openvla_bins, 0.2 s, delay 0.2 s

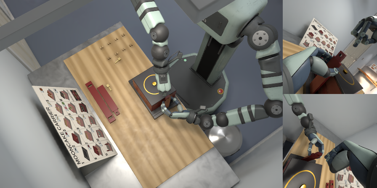R 103 -18 1168, 3 32 95, 14 94 -32, 0, tips 18 37 68, 14 40 105, 5 36 63, -8 33 56. L 122 33 1246, -54 -80 27, 84 -50 19, 31, tips 13 -16 104, 17 -60 105, 4 -60 105, -10 -60 102. Base. Camera 1351, -3 -33 -94

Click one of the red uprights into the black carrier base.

129 131 132 128 128 128 0 128 128 128 128 128 128 128 128 128 128 128 128 128 128 128 128 128 128 51 128 128 128 128 128 128 128 128 128 128 128 128 128 128 128
